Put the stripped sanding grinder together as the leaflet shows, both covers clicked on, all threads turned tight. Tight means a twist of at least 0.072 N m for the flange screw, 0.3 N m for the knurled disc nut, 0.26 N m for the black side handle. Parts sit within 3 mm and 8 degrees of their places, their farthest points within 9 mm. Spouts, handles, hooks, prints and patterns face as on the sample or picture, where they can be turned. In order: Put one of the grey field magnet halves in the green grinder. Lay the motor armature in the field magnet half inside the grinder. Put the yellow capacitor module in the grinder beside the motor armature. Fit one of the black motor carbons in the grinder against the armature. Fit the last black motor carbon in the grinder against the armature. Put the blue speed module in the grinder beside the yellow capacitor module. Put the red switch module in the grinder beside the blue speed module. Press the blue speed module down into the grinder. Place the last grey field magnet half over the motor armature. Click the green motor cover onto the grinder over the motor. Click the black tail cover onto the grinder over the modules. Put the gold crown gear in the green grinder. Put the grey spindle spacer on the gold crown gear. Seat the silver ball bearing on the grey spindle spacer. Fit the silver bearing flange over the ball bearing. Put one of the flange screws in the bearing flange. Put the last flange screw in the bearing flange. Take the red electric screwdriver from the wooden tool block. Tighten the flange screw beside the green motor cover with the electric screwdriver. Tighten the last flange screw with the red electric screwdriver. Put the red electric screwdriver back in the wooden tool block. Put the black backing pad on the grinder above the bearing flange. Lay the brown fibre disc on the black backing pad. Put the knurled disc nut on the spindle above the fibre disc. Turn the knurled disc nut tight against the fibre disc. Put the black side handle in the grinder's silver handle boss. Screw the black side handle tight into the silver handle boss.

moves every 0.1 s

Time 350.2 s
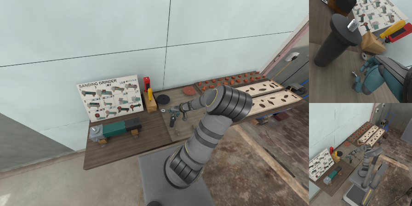C549 R535663363505600507417500556008t515525590i515555592m506536562e550554299

R492511491500495500500
R495510494
R498507498
hold
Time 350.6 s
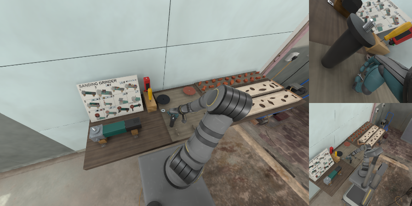C549 R534666361505600508415500553008t515525590i515555592m506536562e551555300

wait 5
R500501500
Rt500502500i500497500
Rt500504500i500495500
hold
Rt500503500i500495500
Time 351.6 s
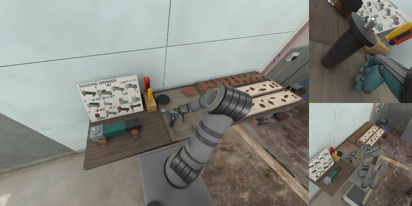C549 R534666361505600508415500553003t515527590i515551591m506536562e552556301

Ri500496500
Ri500496501
Rt500498500i500500501
Rt500500499i500500499m500500499
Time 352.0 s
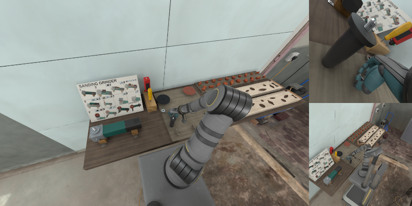C549 R534666361505600508415500553001t514528591i515547592m506536562e552556301

Ri500500499m500500498
Rt500502500i500498500
Rt500502500m500500498
hold
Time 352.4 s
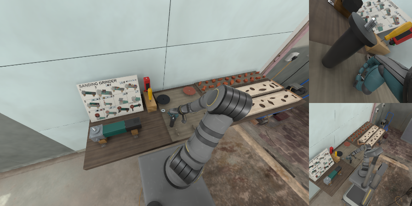C549 R534666361505600508415500553001t514528590i516547591m506536560e552556301

hold
R500498501
R500496501
R500492501
